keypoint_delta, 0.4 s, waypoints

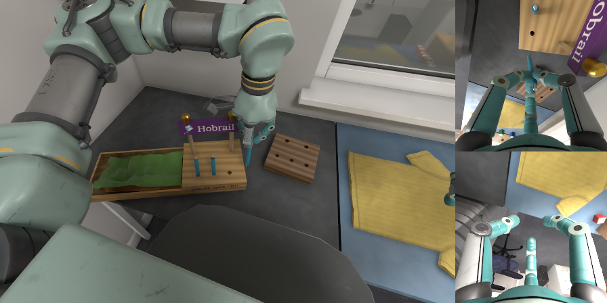R 396 309 126, 0 100 0, 87 0 -49, 44, tips 0 -30 147, 26 15 147, -26 15 147. L 55 371 326, 0 100 0, -68 0 74, 4, tips 0 12 146, 5 -3 145, -10 -7 147. Base. Head 19 52. Camera 559, 0 79 61, 100 0 0

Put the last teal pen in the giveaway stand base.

R499500500497500503504499498t500500500i500500500m500500500 L452511493500500497495500504t501491496i494502497m510509494 B500500500
